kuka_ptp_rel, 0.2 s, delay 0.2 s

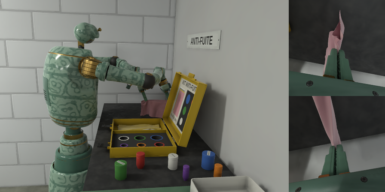R joints 82 26 -75 78 88 -107 105, 634 -186 957, 35 -15 -93, 38 93 -1, 2. L joints 98 -3 -99 86 95 -87 98, 481 -119 959, 34 -14 -93, 38 93 0, 3. Torso joints 322. Base. Camera -278 -1425 1328, 48 85 -22, 87 -49 2

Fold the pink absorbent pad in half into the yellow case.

R: PTP_REL {A1 -0.01, A2 0.10, A3 0.02, A4 0.12, A5 -0.01, A6 0.00, A7 0.01}
R: GRIP(0.0)
L: PTP_REL {A1 0.11, A2 -0.04, A3 0.05, A4 0.01, A5 0.11, A6 -0.08, A7 0.05}
L: GRIP(4.3)
